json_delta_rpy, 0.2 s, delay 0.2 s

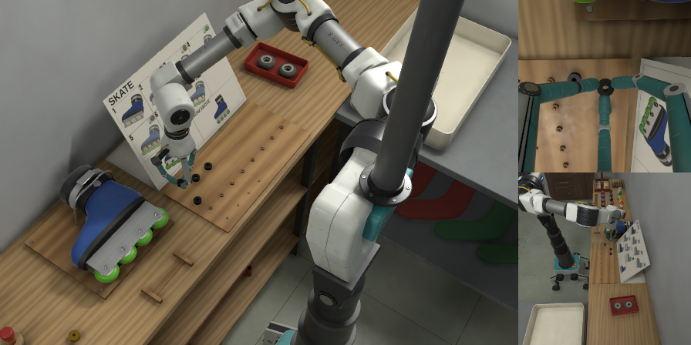R 514 -99 67, 1 0 -100, 85 -52 1, 16, tips 0 -14 199, 14 8 199, -11 6 199. Base. Camera -178 689 1487, 30 -52 -80, -84 -55 4

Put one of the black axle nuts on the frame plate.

{"arm": {"position": {"x": -1.3, "y": 48.8, "z": 7.3}, "rotation": {"roll": -0.4, "pitch": 0.1, "yaw": 11.3}, "grip": 0.00}}
